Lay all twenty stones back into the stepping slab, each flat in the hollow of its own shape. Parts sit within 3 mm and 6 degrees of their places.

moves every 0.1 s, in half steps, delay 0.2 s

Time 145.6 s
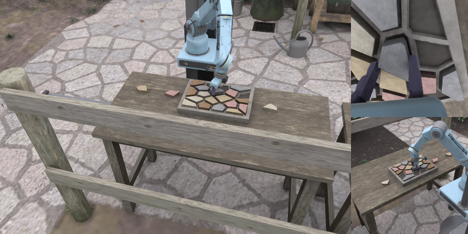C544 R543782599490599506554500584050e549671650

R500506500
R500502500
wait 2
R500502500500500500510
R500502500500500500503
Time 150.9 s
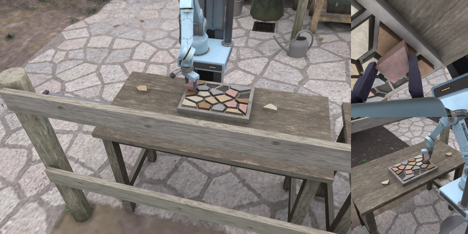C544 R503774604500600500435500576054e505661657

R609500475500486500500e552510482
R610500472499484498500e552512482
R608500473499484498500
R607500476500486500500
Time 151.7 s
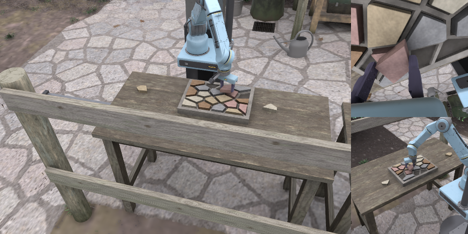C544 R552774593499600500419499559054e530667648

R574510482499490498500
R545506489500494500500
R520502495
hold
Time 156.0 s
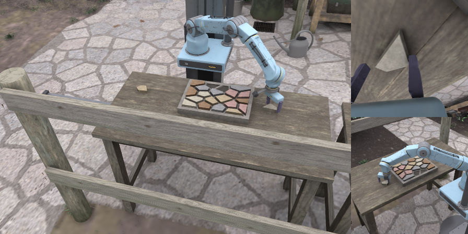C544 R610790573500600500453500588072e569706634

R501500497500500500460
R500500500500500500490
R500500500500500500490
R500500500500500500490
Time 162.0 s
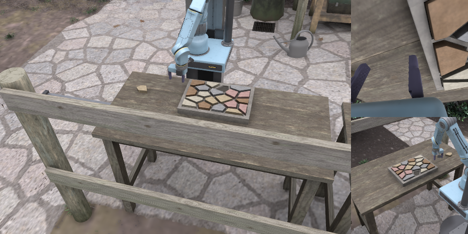C544 R490777616500600500592499460071e523663653

R386504521500462500500e416512501
R386510521500464500500
R386526521500464500500
R395540521500466500500
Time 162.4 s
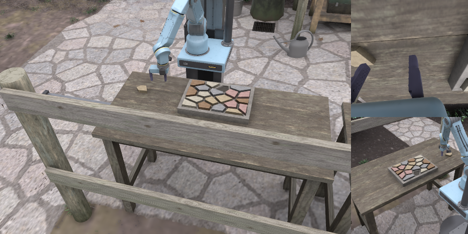C544 R464778620501600500599499489071e504665652

R420536515500474500500
R450524510498484501500
R477512505499492503500
hold
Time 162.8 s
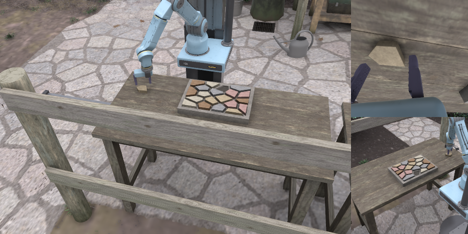C544 R441785624501600500599499513071e485671652

R502500499500500500500
hold
R500502500
R501514497
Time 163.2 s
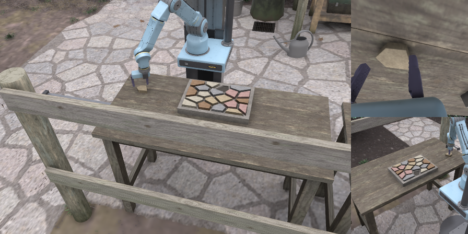C544 R439786625500600500599500517071e482673652

R500528496498500501500
R498530497
R500522500500500500460
R498510501500500500460
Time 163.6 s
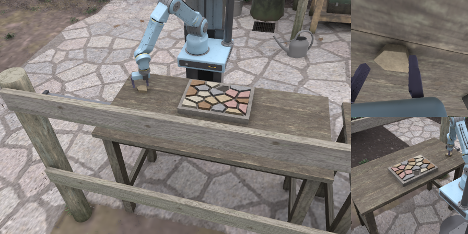C544 R438789624500600499599500517071e481674651

R497502499500500500460
R497500499500500500460
R499500498500500500490
R500500500500500500490
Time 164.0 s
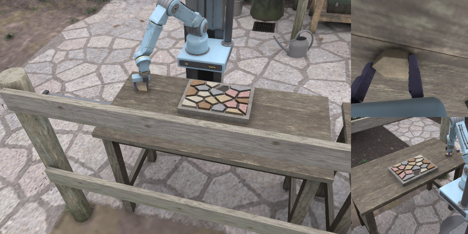C544 R438792624500600499599500517059e479676650

R500500500500500500490
hold
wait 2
R514478496500508500500
R534456491500520500500
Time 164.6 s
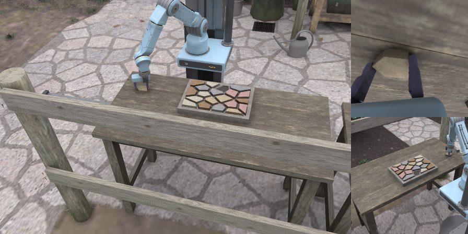C544 R438792624500600499599500517058e479676650

R563434484500538500500
R586424479500552500500
R602434474501558502500e617460503
R606456474501562502500e612476498
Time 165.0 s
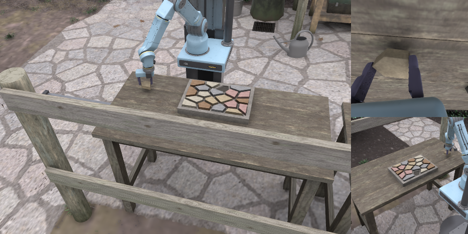C544 R445784622500600499600500501058e488671651

R605480472500562500500e600488494
R605494475500562500500e595498493
R606500474500562500500
R606500474500564500500
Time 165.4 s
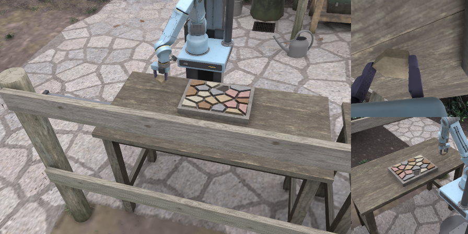C544 R468774617499600499590500456058e513664651

R606498474500564500500
R605500472500562500500
R605500472500562500500
R605500475500562500500e602526509
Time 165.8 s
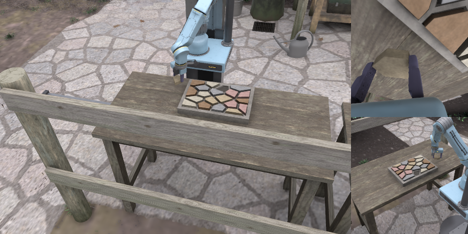C544 R492774612499600500559500419058e533665651

R603500473498562501500
R605500472498562501500
R606502474500564500500
R605504475500562500500
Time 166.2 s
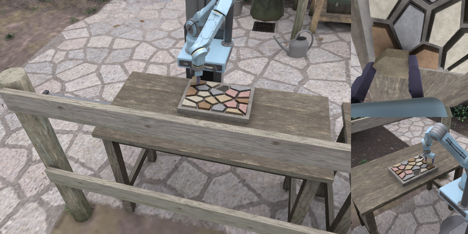C544 R518774605499600500508500400058e556671654

R600510475499560498500
R594514477499558498500
R569512483500542500500
R543506490500526500500
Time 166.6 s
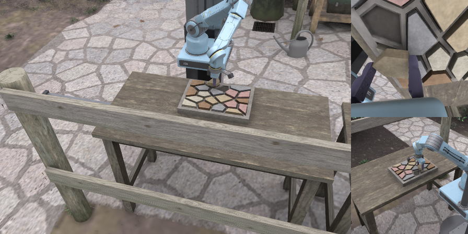C544 R541775600500600501462501408058e575680658

R518502496500512500500
hold
hold
hold
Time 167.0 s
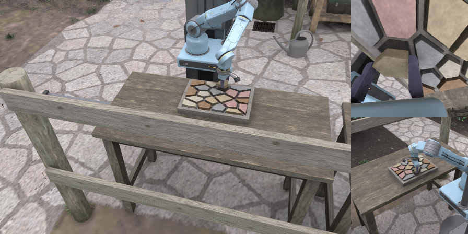C544 R550777598500600501446501416058e583686660

R501512502499500498500
R504526502498498497500
R503530501e508518490
R498526501499500498500
R498522501
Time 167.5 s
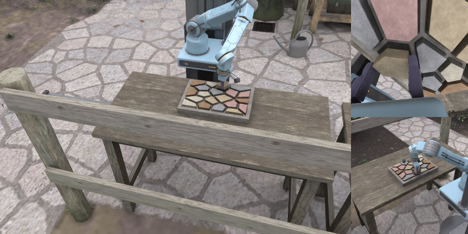C544 R550780599501600500447501415058e584687659

R500514500
R502506499
R500502500
hold
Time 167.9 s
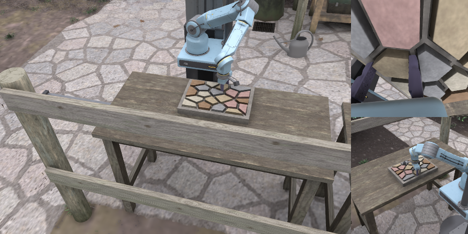C544 R550784599502600499447501415058e585690658

hold
R500502500500500500510
R500502500500500500503
hold
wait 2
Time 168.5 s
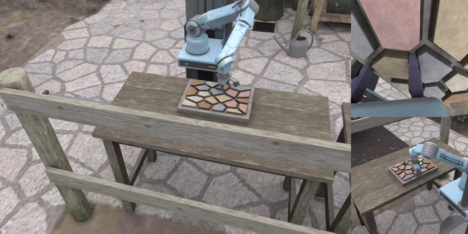C544 R550785599502600500447501415063e585691657

hold
hold
R499476498
R499448498
R500424507
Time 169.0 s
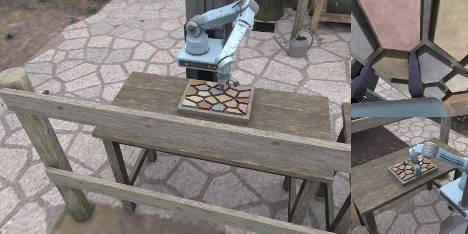C544 R550784599502600500447501415061e585691657

R498410515500500500511
R496408524
R494410528
R495432526
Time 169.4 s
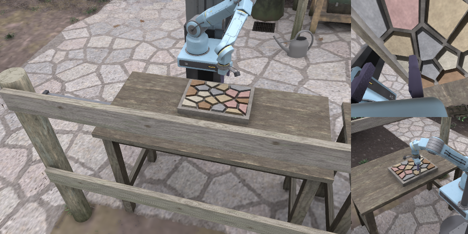C544 R550767601502600499447501415066e582681664

R497454521
R499480510
hold
hold
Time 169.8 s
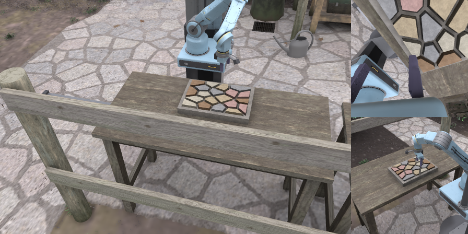C544 R549754606502600500447501415072e578671674

hold
hold
R500500500
hold
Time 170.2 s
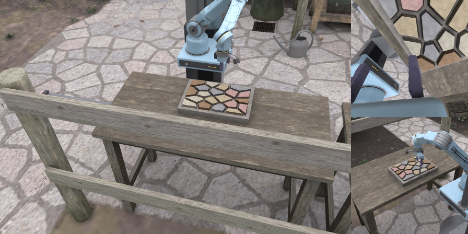C544 R549753606502600500447501415072e577670674

hold
hold
hold
hold
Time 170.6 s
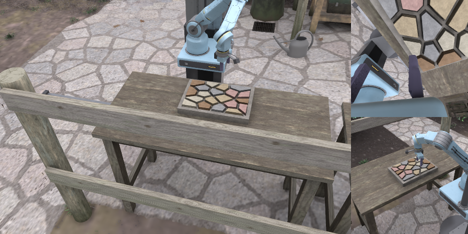C544 R549753606502600500447501415072e577670674

done
